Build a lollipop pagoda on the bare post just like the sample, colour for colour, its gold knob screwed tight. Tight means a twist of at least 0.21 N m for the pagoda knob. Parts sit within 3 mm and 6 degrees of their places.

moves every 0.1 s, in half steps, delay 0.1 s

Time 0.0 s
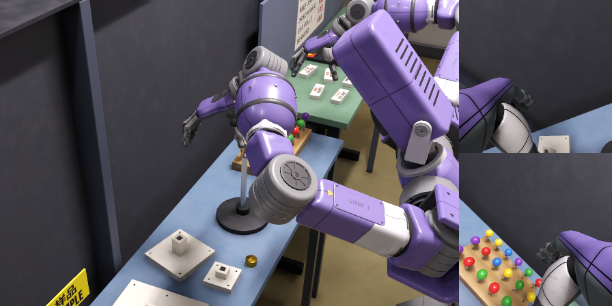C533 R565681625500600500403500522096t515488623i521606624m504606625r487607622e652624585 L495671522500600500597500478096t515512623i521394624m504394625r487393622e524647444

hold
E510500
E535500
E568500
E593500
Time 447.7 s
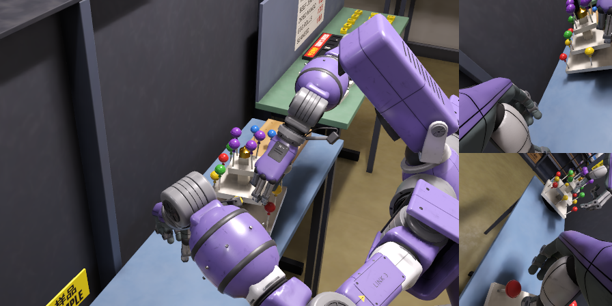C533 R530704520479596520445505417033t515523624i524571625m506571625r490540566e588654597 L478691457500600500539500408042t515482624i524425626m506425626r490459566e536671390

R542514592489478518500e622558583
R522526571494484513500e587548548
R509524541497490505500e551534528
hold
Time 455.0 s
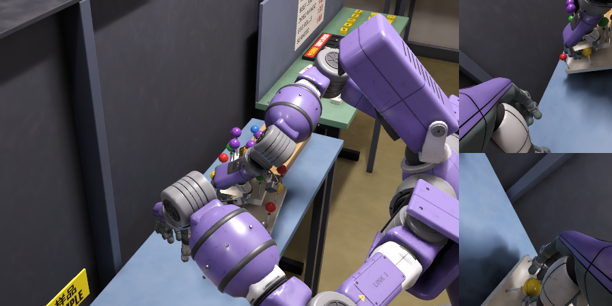C533 R505714522511594533401506513033t515523624i524571625m506571625r490540566e564652567 L478691457500600500539500408042t515482624i524425626m506425626r490459566e536671390

hold
hold
hold
R504500499
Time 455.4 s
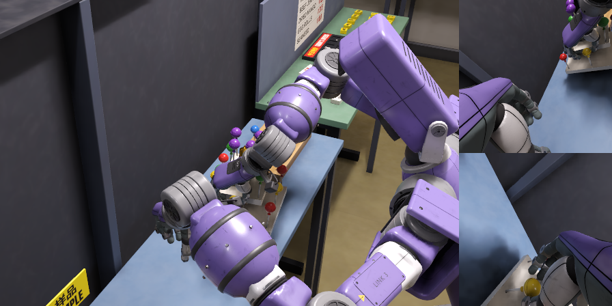C533 R505714522510594533401506513033t515523624i524571625m506571625r490540566e564652567 L478691457500600500539500408042t515482624i524425626m506425626r490459566e536671390

R506494499
R503480493
R498464488498502500500
R496448490495504497500
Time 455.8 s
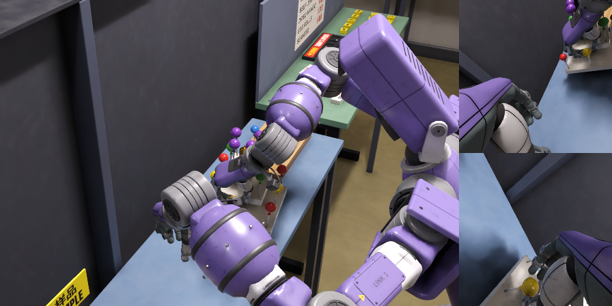C533 R506710521510594532401506513033t515523624i524571625m506571625r490540566e564650566 L478691457500600500539500408042t515482624i524425626m506425626r490459566e536671390

R496436499495508493500
R490426510492514489500
R481424519487520486500e506476487
R470436536487520486500e504482489
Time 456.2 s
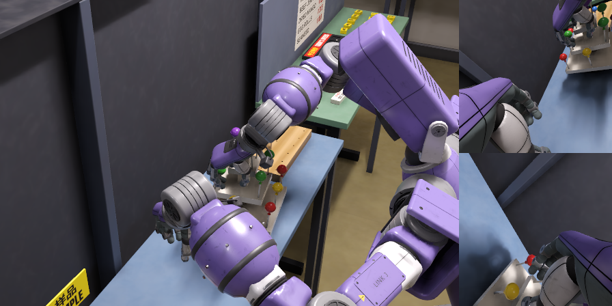C533 R504695522520595525404515522033t515523624i524571625m506571625r490540566e565645564 L478691457500600500539500408042t515482624i524425626m506425626r490459566e536671390

R464460549490518488500
R467488546490514490500
R478506536493510493500
R489510520497504496500
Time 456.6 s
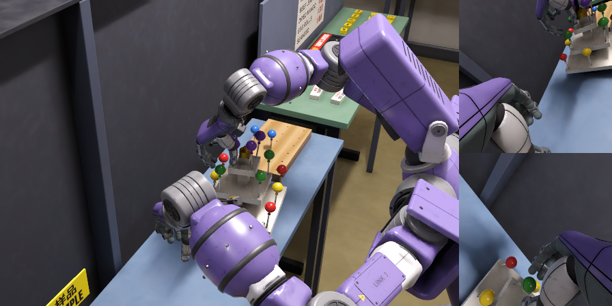C533 R498691530530594515408524531033t515523624i524571625m506571625r490540566e564647564 L478691458500600500539500408042t515482624i524425626m506425626r490459566e536671390

hold
hold
hold
R500510502
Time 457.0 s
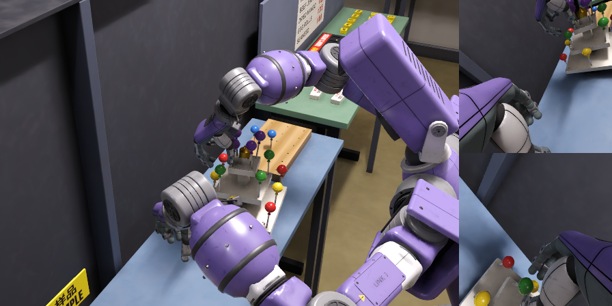C533 R497691531530594515408524531033t515523624i524571625m506571625r490540566e564647564 L478691457500600500539500408042t515482624i524425626m506425626r490459566e536671390

R501516504
R503520504
R502516502
R506510499
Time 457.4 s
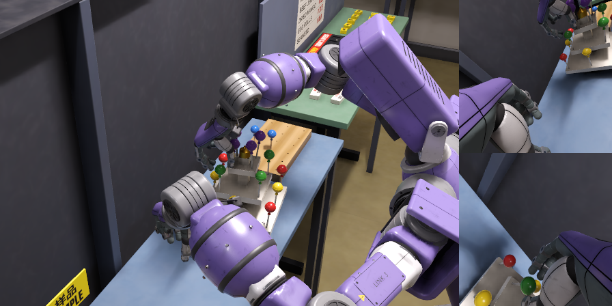C533 R498695532530594515408524531033t515523624i524571625m506571625r490540566e564649565 L478691457500600500539500408042t515482624i524425626m506425626r490459566e536671390

R508504499
hold
R502502500
R495510507
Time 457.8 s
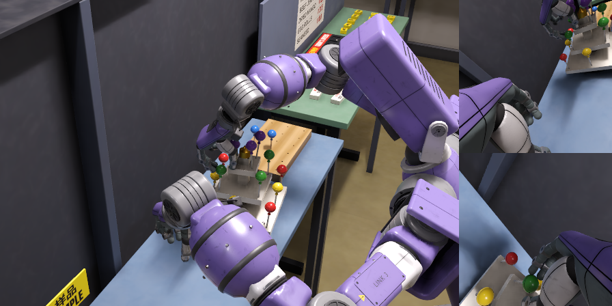C533 R499696532530594515408524531033t515523624i524571625m506571625r490540566e564649566 L478691457500600500539500408042t515482624i524425626m506425626r490459566e536671390

R491520516
R490516514
R495508507
R496500501
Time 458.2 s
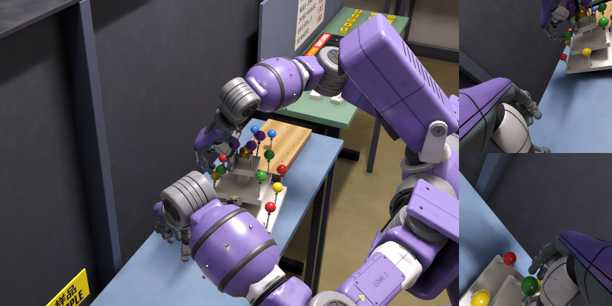C533 R497698534530594515408524531033t515523624i524571625m506571625r490540566e564651567 L478691458500600500539500408042t515482624i524425626m506425626r490459566e536671390

R496500501
R496500501
R496500501
hold
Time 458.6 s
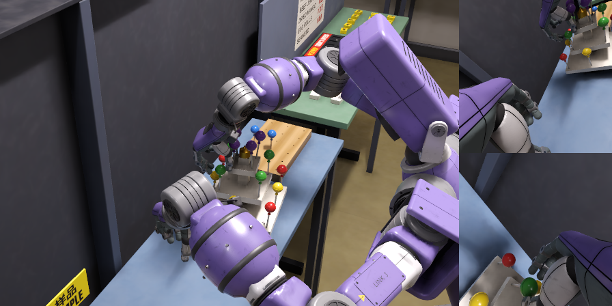C533 R496698534530594515408524531033t515523624i524571625m506571625r490540566e564651567 L478691457500600500539500408042t515482624i524425626m506425626r490459566e536671390

hold
R500500500
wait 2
R496500501
R494500501
hold
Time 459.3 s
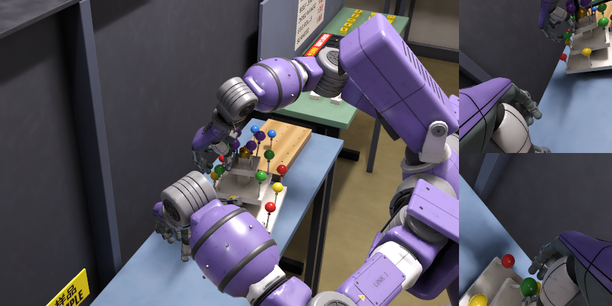C533 R496698534530594515408524531033t515523624i524571625m506571625r490540566e563651566 L478691457500600500539500408042t515482624i524425626m506425626r490459566e536671390

R496500501
hold
hold
hold
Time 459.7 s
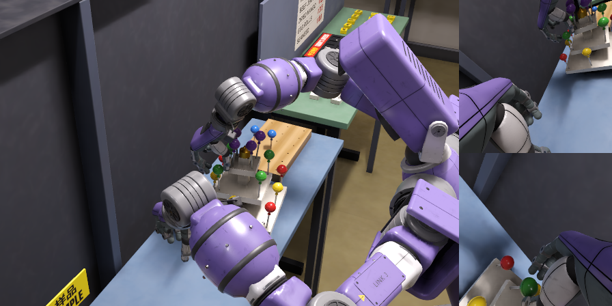C533 R495698535530594515408524531033t515523624i524571625m506571625r490540566e563651566 L478691457500600500539500408042t515482624i524425626m506425626r490459566e536671390

R504498501
R506494499
R499480496
R491466495500502500500
R483466507500508500500e498484478
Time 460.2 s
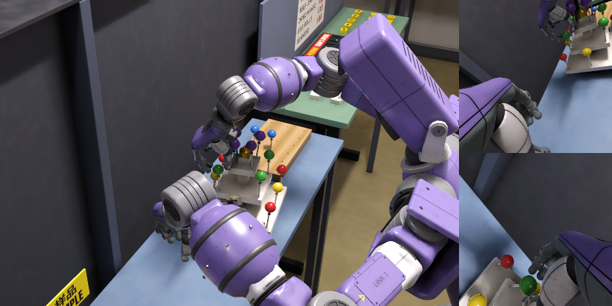C533 R495696534530594515408524531033t515523624i524571625m506571625r490540566e563650564 L478691458500600500539500408042t515482624i524425626m506425626r490459566e536671390

R479476522498514500500e499486482
R484496537496522499500e497500494
R488510549496530499500
R499522553496536499500
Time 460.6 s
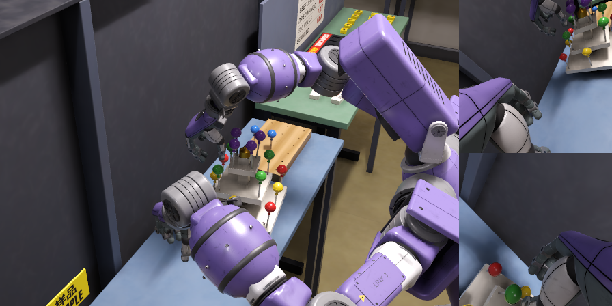C533 R492692539532594509413526541033t515523624i524571625m506571625r490540566e563649563 L478690457500600500539500408042t515482624i524425626m506425626r490459566e536671390

R509524551494536501500
R513534540494534501500
R511544531496534499500
R505552519496532499500
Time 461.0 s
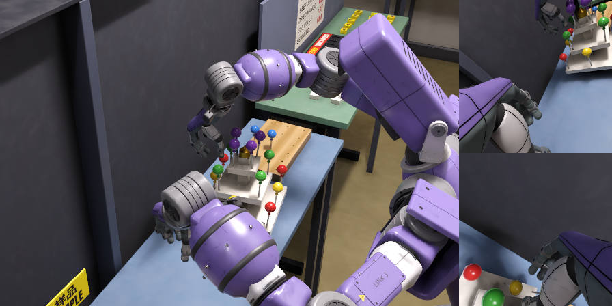C533 R494698548533594497426528561033t515523624i524571625m506571625r490540566e564653568 L478691458500600500539500408042t515482624i524425626m506425626r490459566e536671390

R502550512496526501500
R501534504498516500500
hold
hold
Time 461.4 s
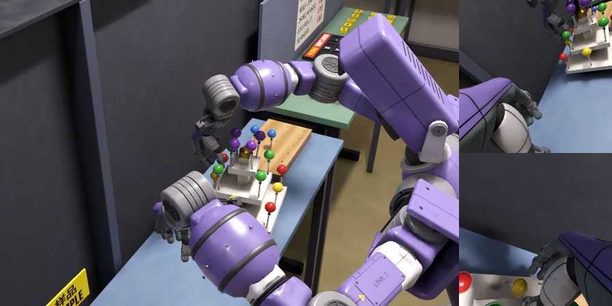C533 R494707550532594490437529572033t515523624i524571625m506571625r490540566e563657569 L478691458500600500539500408042t515482624i524425626m506425626r490459566e536671390

R502500500
hold
hold
R500512502
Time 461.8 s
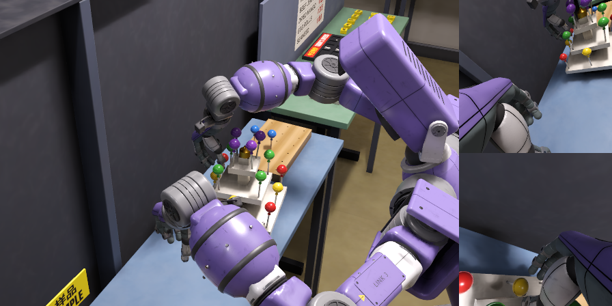C533 R494707550532594490437529572033t515523624i524571625m506571625r490540566e563657570 L478691457500600500539500408042t515482624i524425626m506425626r490459566e536671390

R502524502e501506506
R503530504e501510508
R501524504e499508504
R497516505
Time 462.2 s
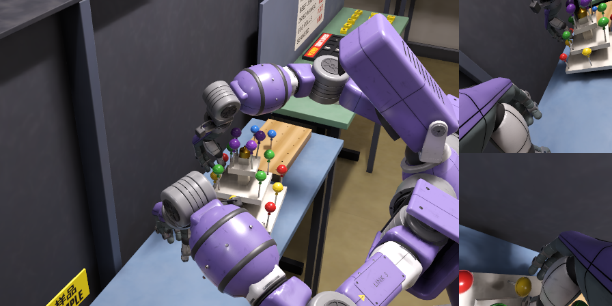C533 R495711550532594490437529572033t515523624i524571625m506571625r490540566e563659571 L478691457500600500539500408042t515482624i524425626m506425626r490459566e536671390

R492506503
R494502503
R496500501
hold
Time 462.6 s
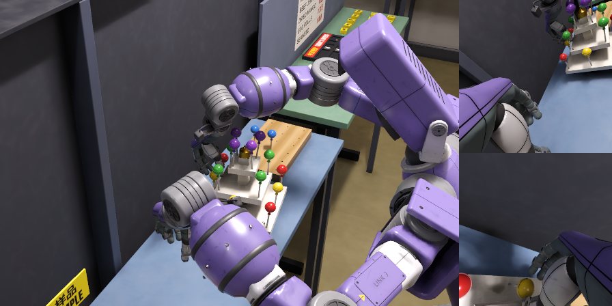C533 R494713551532594490437529572033t515523624i524571625m506571625r490540566e563659570 L478691457500600500539500408042t515482624i524425626m506425626r490459566e536671390

hold
R500500500
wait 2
R498500500
R496500501
R494500501
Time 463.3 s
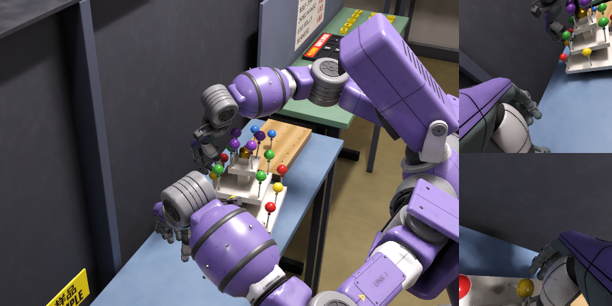C533 R493713551532594490437529572033t515523624i524571625m506571625r490540566e562659570 L478691457500600500539500408042t515482624i524425626m506425626r490459566e536671390

hold
hold
hold
R502500498
R504496497
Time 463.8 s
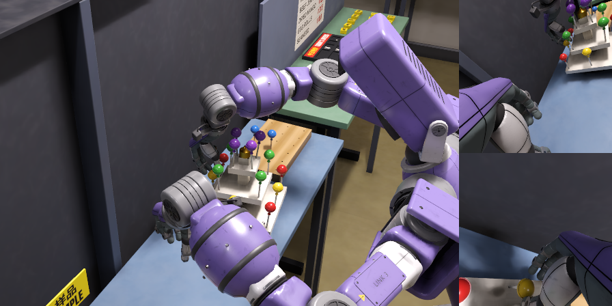C533 R492713551532594490437529572033t515523624i524571625m506571625r490540566e562659569 L478691457500600500539500408042t515482624i524425626m506425626r490459566e536671390

R500484498
R494468501
R494444501500506502500
R500422502503512506500
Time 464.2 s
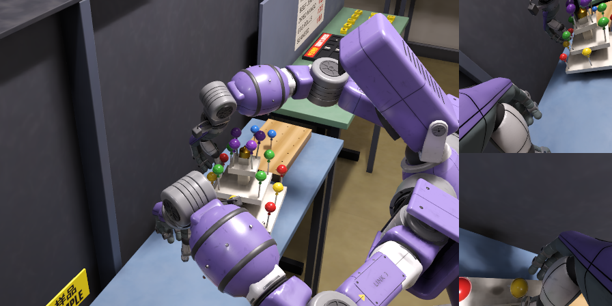C533 R492708551532594490437529572033t515523624i524571625m506571625r490540566e562657568 L478691457500600500539500408042t515482624i524425626m506425626r490459566e536671390

R506402499504518510500e511448484
R512392498506522511500e515440479
R521388494506526513500e519438483
R533394492506526513500
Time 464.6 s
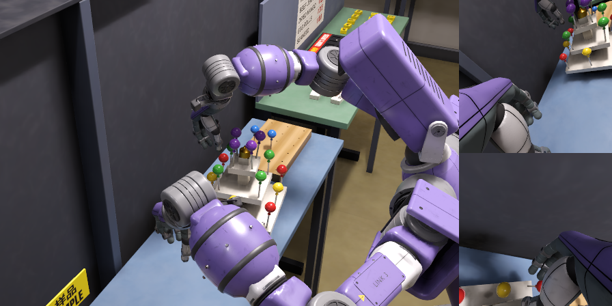C533 R493687551524597489446523581033t515523624i524571625m506571625r490540566e565645564 L478691457500600500539500408042t515482624i524425626m506425626r490459566e536671390

R547424490506524511500
R557456486506522509500
R558474486506520509500
R564476485506522509500e535472525
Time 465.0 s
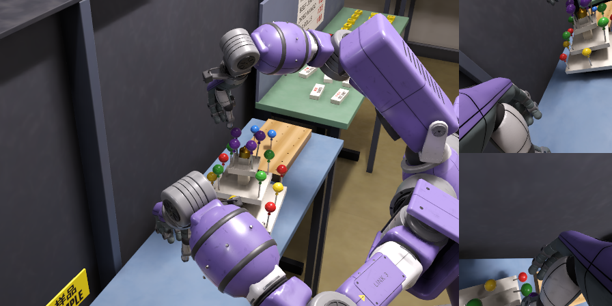C533 R503673548513599490459515590033t515523624i524571625m506571625r490540566e572637568 L478691457500600500539500408042t515482624i524425626m506425626r490459566e536671390

R582486480506526511500e541470527
R601502475506530513500e544474533
R609524471507532515500e540482534
R601546475508532513500e526492524
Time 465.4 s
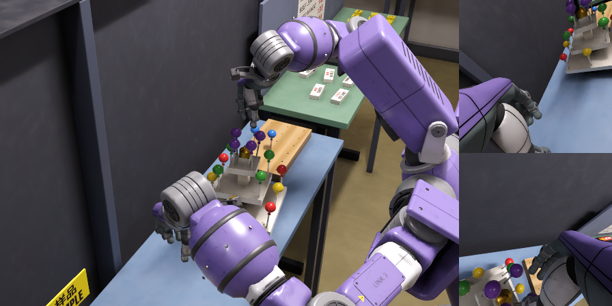C533 R521672544501600493476507597033t515523624i524571625m506571625r490540566e581632575 L478691457500600500539500408042t515482624i524425626m506425626r490459566e536671390

R587572477508532513500e511502516
R570592482506532513500e493514507
R548606486506528511500e478524500
R533612488506526509500e471518487
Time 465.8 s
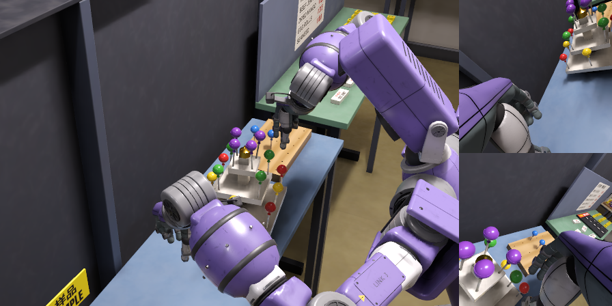C533 R537687540489599500498500600033t515523624i524571625m506571625r490540566e581634577 L478690457500600500539500408042t515482624i524425626m506425626r490459566e536671390

R519604493503522508500e474508476
R511588494503516506500e488474455
R504552499501508504500e501466459
R502518500500504502500e504478477
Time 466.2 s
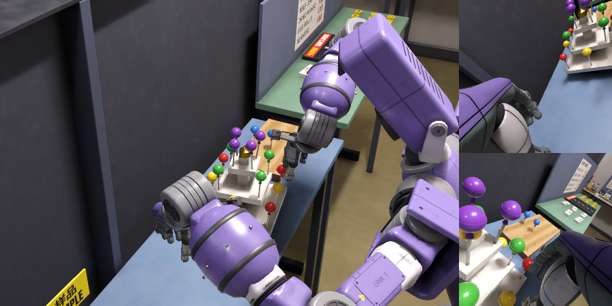C533 R540707539484599505512497599033t515523624i524571625m506571625r490540566e577631569 L478691458500600500539500408042t515482624i524425626m506425626r490459566e536671390

Re504494497
hold
R500502500
R498512500e500492490
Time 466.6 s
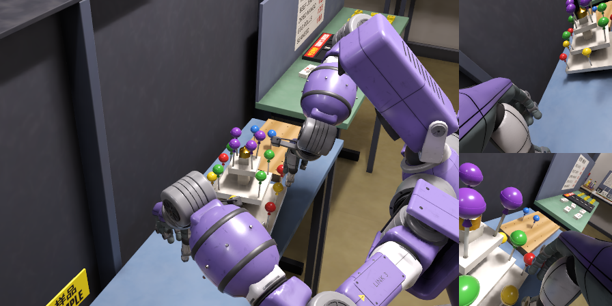C533 R540708539483598505513497599033t515523624i524571625m506571625r490540566e578630569 L478691458500600500539500408042t515482624i524425626m506425626r490459566e536671390

R496522501e502482477
R496524501e501480471
R496520503e500486478
R495514505e496498490
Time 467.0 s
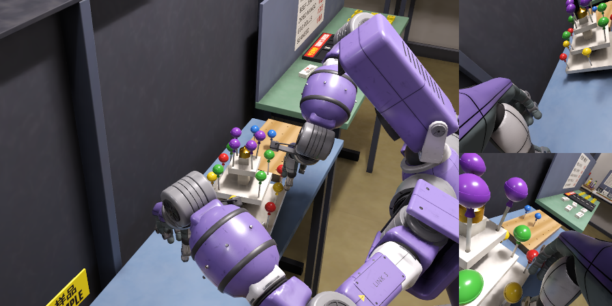C533 R540712539483598505513497599033t515523624i524571625m506571625r490540566e578627564 L478690457500600500539500408042t515482624i524425626m506425626r490459566e536671390

R493506505e495510505
R494500503e494516513
R496498501e494514513
Re495510507
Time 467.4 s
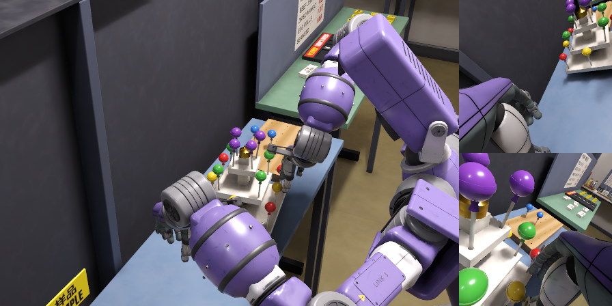C533 R539713540484599505513497599033t515523624i524571625m506571625r490540566e577630566 L478691457500600500539500408042t515482624i524425626m506425626r490459566e536671390

hold
hold
hold
R498500500
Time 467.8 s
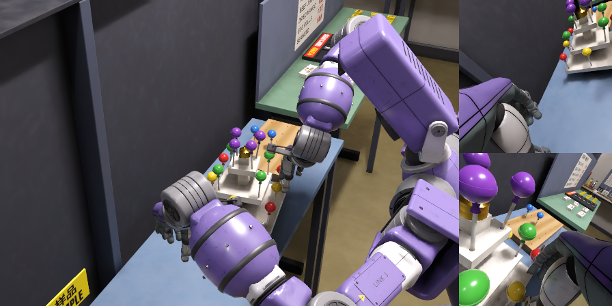C533 R538713540483598505513497599033t515523624i524571625m506571625r490540566e576630566 L478691457500600500539500408042t515482624i524425626m506425626r490459566e536671390

R496502501e495510507
R496502501e495512509
Re497508507
R498500500
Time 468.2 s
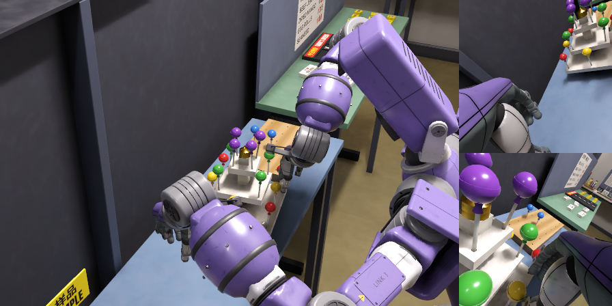C533 R538713540484599505513497599033t515523624i524571625m506571625r490540566e576632567 L478691457500600500539500408042t515482624i524425626m506425626r490459566e536671390

hold
hold
hold
R504498499e505490493
R508494497e508482488
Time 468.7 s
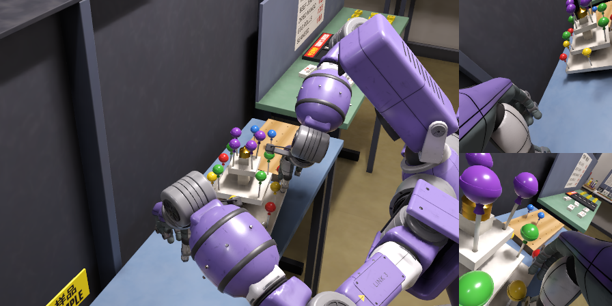C533 R538713540483598505513497599033t515523624i524571625m506571625r490540566e576631567 L478691458500600500539500408042t515482624i524425626m506425626r490459566e536671390

R508484497e510488498
R508472497500498500500t500497500i500503500m500503500e507504515
R505466495502490498500t500494500i500506500m500506500e504512524
R502466489504480497500t500495500e503510520
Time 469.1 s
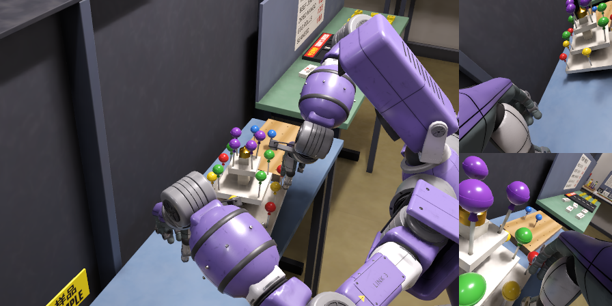C533 R539708539484599505510497599038t515521624i524573625m506573625r490540566e578631569 L478691457500600500539500408042t515482624i524425626m506425626r490459566e536671390

R505474479505470495500e501502506
R507484470505466495500
R506492466505464495500
R506498466505462495500e491508493
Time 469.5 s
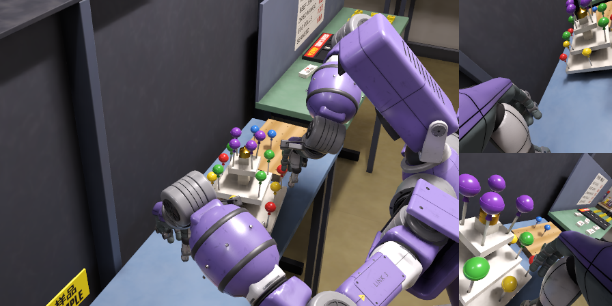C533 R540704534486599505487493599044t515518624i524576625m506577625r490540566e577630569 L478691457500600500539500408042t515482624i524425626m506425626r490459566e536671390

R505500469505462495500e486518502
R505502471505462495500e488516500
R503504471505462495500
R503504471505464495500
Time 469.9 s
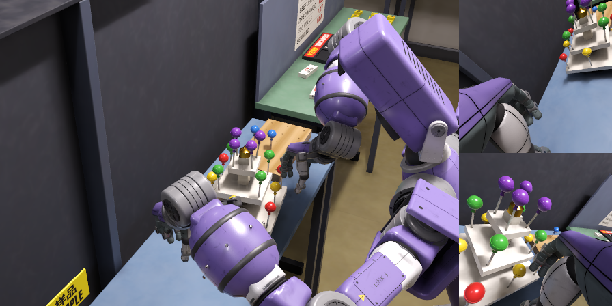C533 R541704527488599506460490591044t515518624i524576625m506577625r490540566e575633568 L478691457500600500539500408042t515482624i524425626m506425626r490459566e536671390

R503504471505464495500
R501504471505462495500
R500502474505462495500
R496502474505464495500e493514505
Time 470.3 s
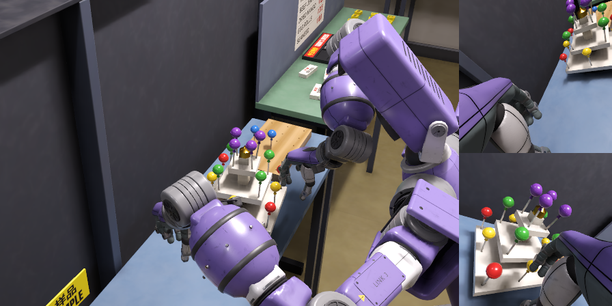C533 R542705522490599507437488577044t515518624i524576625m506577625r490540566e574633567 L478691457500600500539500408042t515482624i524425626m506425626r490459566e536671390

R492500475505464495500e488526510
R488500476505462495500e490524512
R484498480505462495500
R481500483505462495500
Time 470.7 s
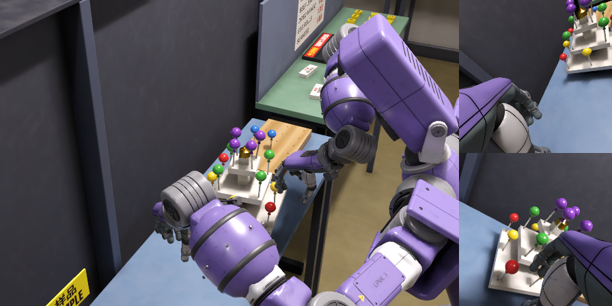C533 R539705517491599509418488557044t515518624i524576625m506577625r490540566e573637569 L478690457500600500539500408042t515482624i524425626m506425626r490459566e536671390

R479498485506464497500
R477498486504464497500e500520522
R476496488503464495500e497532529
R474496490505464495500e499530529
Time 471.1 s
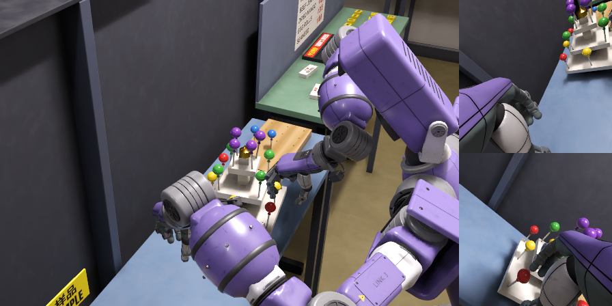C533 R535705514492599510406489533044t515518624i524576625m506577625r490540566e573641573 L478691457500600500539500408042t515482624i524425626m506425626r490459566e536671390

R474496490505462495500e504520524
R474496490505462495500
R472498491505462495500
R470498493506464497500
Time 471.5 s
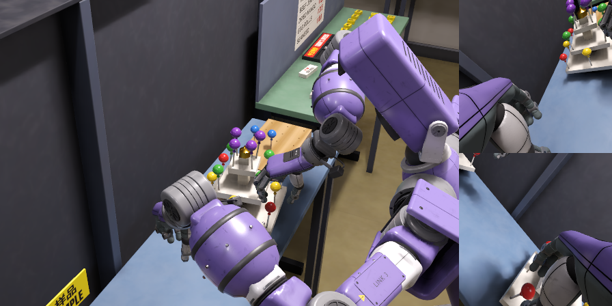C533 R529704512493599512401492506044t515518624i524576625m506577625r490540566e573645578 L478691457500600500539500408042t515482624i524425626m506425626r490459566e536671390

R470500491506464497500
R470500491505464495500
R466504492505462495500
R466508492503464495500
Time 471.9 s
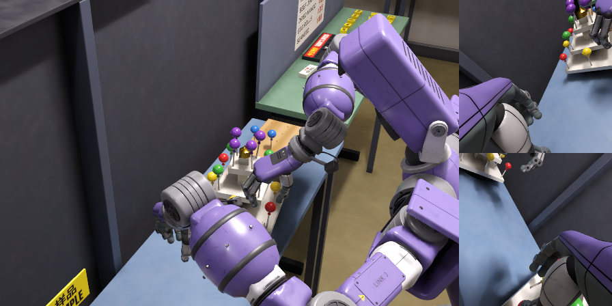C533 R523704510493599515402496479044t515518624i524576625m506577625r490540566e573648580 L478691457500600500539500408042t515482624i524425626m506425626r490459566e536671390

R472516493503468495500e497516507
R481520495504472497500
R489516498502482500500
hold
